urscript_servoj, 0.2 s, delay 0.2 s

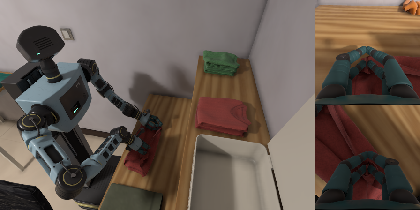R joints 68 39 -99 117 -148 63 -44, 462 -48 50, 50 22 -84, 67 -71 22, 0, tips 18 -3 131, 19 6 132, -19 7 132, -19 -8 132. L joints -5 26 -33 115 -25 -47 141, 507 139 42, 88 -7 -47, -8 -100 0, 0, tips 18 2 131, 19 -7 133, -19 -10 131, -19 7 132. Torso joints 691. Base. Camera 663 -604 921, -15 72 -67, 99 16 -5
servoj([1.1921, 0.6761, -1.7319, 2.0344, -2.5777, 1.0941, -0.7701]) # right
rq_move(255) # right
set_thumb([0.018, -0.003, 0.131]) # right
set_index([0.019, 0.006, 0.132]) # right
set_middle([-0.019, 0.007, 0.132]) # right
set_ring([-0.019, -0.008, 0.132]) # right
servoj([-0.0917, 0.4588, -0.5835, 2.0093, -0.4346, -0.8218, 2.4610]) # left
rq_move(255) # left
set_thumb([0.018, 0.002, 0.131]) # left
set_index([0.019, -0.007, 0.133]) # left
set_middle([-0.019, -0.010, 0.131]) # left
set_ring([-0.019, 0.007, 0.132]) # left
set_torso([0.691])
set_base([0.000, 0.000, 0.0000])

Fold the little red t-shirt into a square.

servoj([1.1934, 0.6728, -1.7334, 2.0305, -2.5800, 1.0990, -0.7725]) # right
set_thumb([0.019, 0.022, 0.114]) # right
set_index([0.019, -0.031, 0.103]) # right
set_middle([-0.019, -0.031, 0.103]) # right
set_ring([-0.019, 0.031, 0.103]) # right
set_thumb([0.018, -0.023, 0.114]) # left
set_index([0.019, 0.031, 0.103]) # left
set_middle([-0.019, 0.027, 0.105]) # left
set_ring([-0.019, -0.030, 0.104]) # left
set_base([0.000, 0.000, -0.0003])
